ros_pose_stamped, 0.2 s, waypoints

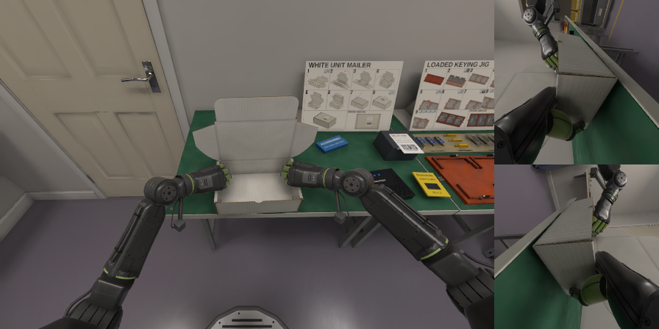R 536 -152 54, 71 11 -70, -2 99 13, 5, tips 13 34 124, 20 53 125, 4 56 125, -13 58 122, -26 60 109. L 526 96 51, 73 -5 -69, -6 99 -13, 7, tips 17 -37 124, 21 -58 124, 4 -59 125, -12 -61 121, -27 -63 109. Base. Head 0 47. Camera 101 0 585, 68 0 -73, 0 -100 0
right_pose: {position: {x: 0.5360, y: -0.1522, z: 0.0539}, orientation: {x: 0.014, y: 0.921, z: 0.066, w: 0.383}}
right_gripper: {position: 0.0051}
right_thumb: {thumb_x: 0.0127, thumb_y: 0.0344, thumb_z: 0.1245}
right_index: {index_x: 0.0204, index_y: 0.0533, index_z: 0.1248}
right_middle: {middle_x: 0.0042, middle_y: 0.0557, middle_z: 0.1249}
right_ring: {ring_x: -0.0127, ring_y: 0.0580, ring_z: 0.1216}
right_little: {little_x: -0.0260, little_y: 0.0598, little_z: 0.1088}
left_pose: {position: {x: 0.5263, y: 0.0960, z: 0.0511}, orientation: {x: -0.053, y: 0.917, z: -0.051, w: 0.393}}
left_gripper: {position: 0.0065}
left_thumb: {thumb_x: 0.0168, thumb_y: -0.0369, thumb_z: 0.1238}
left_index: {index_x: 0.0205, index_y: -0.0578, index_z: 0.1235}
left_middle: {middle_x: 0.0039, middle_y: -0.0591, middle_z: 0.1246}
left_ring: {ring_x: -0.0125, ring_y: -0.0608, ring_z: 0.1214}
left_little: {little_x: -0.0270, little_y: -0.0628, little_z: 0.1093}
base: {forward: 0.0000, left: 0.0000, turn_left: 0.000}
head: {pan: -0.001, tilt: 0.819}

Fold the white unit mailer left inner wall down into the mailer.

right_pose: {position: {x: 0.5582, y: -0.1810, z: 0.0554}, orientation: {x: 0.020, y: 0.922, z: 0.068, w: 0.381}}
right_gripper: {position: 0.0000}
right_thumb: {thumb_x: 0.0168, thumb_y: 0.0514, thumb_z: 0.1185}
right_index: {index_x: 0.0200, index_y: 0.0461, index_z: 0.1219}
right_middle: {middle_x: 0.0038, middle_y: 0.0522, middle_z: 0.1230}
right_ring: {ring_x: -0.0126, ring_y: 0.0568, ring_z: 0.1214}
right_little: {little_x: -0.0271, little_y: 0.0607, little_z: 0.1089}
left_pose: {position: {x: 0.5526, y: 0.0650, z: 0.0540}, orientation: {x: -0.047, y: 0.915, z: -0.054, w: 0.397}}
left_gripper: {position: 0.0000}
left_thumb: {thumb_x: 0.0169, thumb_y: -0.0499, thumb_z: 0.1198}
left_index: {index_x: 0.0205, index_y: -0.0567, index_z: 0.1229}
left_middle: {middle_x: 0.0040, middle_y: -0.0565, middle_z: 0.1237}
left_ring: {ring_x: -0.0122, ring_y: -0.0597, ring_z: 0.1214}
left_little: {little_x: -0.0273, little_y: -0.0617, little_z: 0.1092}
base: {forward: 0.0001, left: 0.0000, turn_left: 0.001}
